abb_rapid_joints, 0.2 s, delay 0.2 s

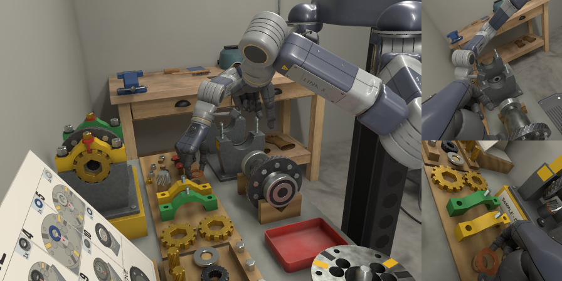R joints 27 61 -82 87 47 -60 23, 538 -6 45, 0 0 -100, 80 60 0, 23, tips 15 20 124, 14 73 126, 6 44 64, -10 41 57, -21 40 52. L joints 51 77 -58 86 117 -105 -40, 410 185 255, -26 -7 -96, -2 100 -7, 25, tips 15 -19 125, 15 -74 125, 7 -43 74, -10 -40 66, -21 -39 59. Torso joints 592. Base. Camera 720 835 505, -25 -89 -39, -96 29 -5
T_ROB_R: MoveAbsJ [26.9,61.0,-82.4,87.0,46.8,-60.5,22.7], vmax, fine, tool0;
T_ROB_R: g_MoveTo 23.5;
T_ROB_R: Set_thumb [15.5,20.1,124.1];
T_ROB_R: Set_index [14.5,73.4,125.5];
T_ROB_R: Set_middle [6.3,43.7,64.3];
T_ROB_R: Set_ring [-9.5,41.1,57.1];
T_ROB_R: Set_little [-21.4,40.5,52.4];
T_ROB_L: MoveAbsJ [50.7,77.5,-58.1,85.8,117.0,-104.7,-39.7], vmax, fine, tool0;
T_ROB_L: g_MoveTo 25.0;
T_ROB_L: Set_thumb [15.2,-18.8,124.7];
T_ROB_L: Set_index [15.0,-74.4,124.8];
T_ROB_L: Set_middle [6.6,-43.2,74.4];
T_ROB_L: Set_ring [-9.5,-40.5,66.2];
T_ROB_L: Set_little [-21.1,-39.0,59.5];
Set_torso [592.3];
Set_base [0.0,0.0,0.0];

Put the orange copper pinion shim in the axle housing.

T_ROB_R: MoveAbsJ [27.8,69.6,-75.5,96.6,51.1,-73.8,32.1], vmax, fine, tool0;
T_ROB_R: g_MoveTo 8.6;
T_ROB_R: Set_thumb [15.9,34.8,121.3];
T_ROB_R: Set_index [16.5,57.8,122.5];
T_ROB_R: Set_middle [6.3,44.7,62.8];
T_ROB_R: Set_ring [-10.1,42.6,55.7];
T_ROB_R: Set_little [-21.5,41.8,51.2];
T_ROB_L: Set_thumb [15.3,-18.8,124.7];
T_ROB_L: Set_index [14.9,-74.4,124.8];
T_ROB_L: Set_middle [6.6,-43.2,74.6];
T_ROB_L: Set_ring [-9.6,-40.5,66.4];
T_ROB_L: Set_little [-20.9,-39.0,59.4];
Set_base [-0.1,0.0,0.0];
